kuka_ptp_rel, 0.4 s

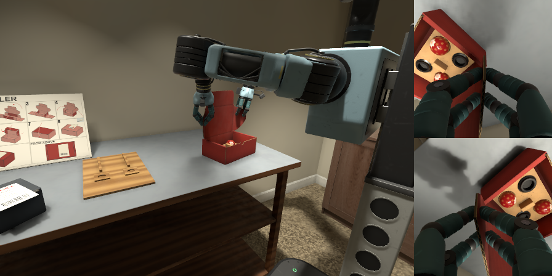R joints 105 40 -106 96 -80 70 98, 531 -124 173, 15 18 -97, -72 69 1, 0, tips 19 -11 130, 19 2 129, -19 9 130, -19 -4 130. L joints 102 41 -102 95 -82 72 97, 533 131 173, 15 -18 -97, 73 69 -1, 0, tips 18 7 131, 19 -6 131, -19 -8 131, -19 5 130. Torso joints 659. Base. Camera -123 757 385, 68 -67 -30, -70 -72 2

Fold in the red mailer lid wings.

R: PTP_REL {A1 1.78, A2 -2.38, A3 -1.55, A4 2.69, A5 -3.47, A6 0.46, A7 21.80}
L: PTP_REL {A1 1.70, A2 -2.20, A3 -1.41, A4 2.79, A5 -3.60, A6 1.08, A7 22.18}
